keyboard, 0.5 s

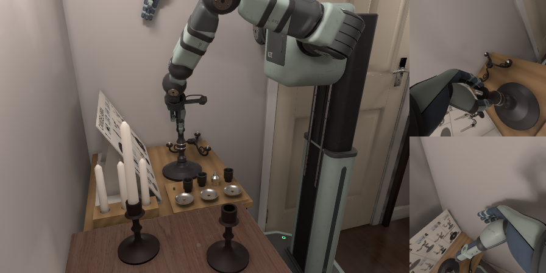R -196 -24 1071, -25 89 -39, -36 28 89, 81, tips 13 -10 103, 18 89 104, 3 90 105, -11 90 102. L -86 349 927, 0 100 1, 11 1 -99, 28, tips 14 -18 105, 21 -58 106, 6 -58 106, -8 -34 51. Base. Camera 515, 0 38 93, 100 1 0

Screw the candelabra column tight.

L> q55 z4 thumb -2 0 -1 index -1 -3 -1 middle -1 -3 -1 ring 0 0 5
